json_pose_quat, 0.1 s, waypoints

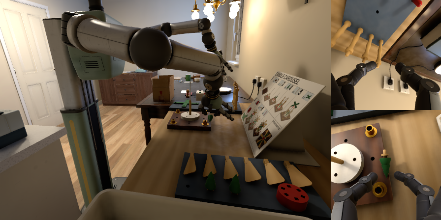R 582 -70 76, 12 59 -80, 95 -29 -7, 29, tips 0 -24 145, 23 102 129, 0 23 147, -23 103 129. L 717 274 239, 39 10 -92, -25 97 0, 34, tips 0 27 145, 23 -103 129, 0 -25 147, -23 -103 129. Base. Camera 389 -868 371, -4 95 -32, 100 3 -5
{"right": {"position": [0.582, -0.070, 0.076], "rotation": [0.215, -0.770, -0.554, -0.233], "gripper": 0.029, "thumb": [0.000, -0.024, 0.145], "index": [0.023, 0.102, 0.129], "middle": [0.000, 0.023, 0.147], "ring": [-0.023, 0.103, 0.129]}, "left": {"position": [0.717, 0.274, 0.239], "rotation": [0.203, -0.125, 0.971, 0.024], "gripper": 0.034, "thumb": [0.000, 0.027, 0.145], "index": [0.023, -0.103, 0.129], "middle": [0.000, -0.025, 0.147], "ring": [-0.023, -0.103, 0.129]}, "base": [0.000, 0.000, 0.000]}

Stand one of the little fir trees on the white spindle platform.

{"right": {"position": [0.582, -0.067, 0.071], "rotation": [0.215, -0.770, -0.554, -0.234], "gripper": 0.030, "thumb": [0.000, -0.025, 0.145], "index": [0.023, 0.102, 0.130], "middle": [0.000, 0.023, 0.146]}, "left": {"position": [0.716, 0.274, 0.240], "rotation": [0.204, -0.124, 0.971, 0.025], "gripper": 0.035, "thumb": [0.000, 0.028, 0.145], "middle": [0.000, -0.025, 0.146]}, "base": [0.000, -0.001, 0.000]}
